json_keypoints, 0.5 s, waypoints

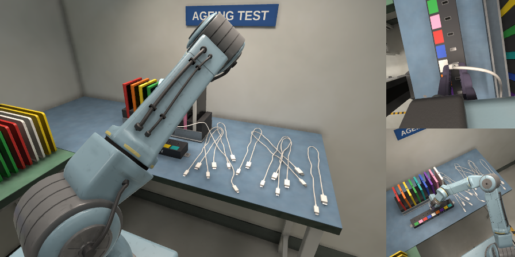R 566 218 886, 0 57 -82, 100 0 0, 14. Camera -77 -248 1271, 82 34 -45, 38 -92 0
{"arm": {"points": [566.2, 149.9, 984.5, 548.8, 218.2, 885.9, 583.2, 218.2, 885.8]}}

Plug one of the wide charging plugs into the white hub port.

{"arm": {"points": [566.9, 148.9, 964.7, 556.6, 217.2, 866.1, 576.6, 217.2, 866.0]}}
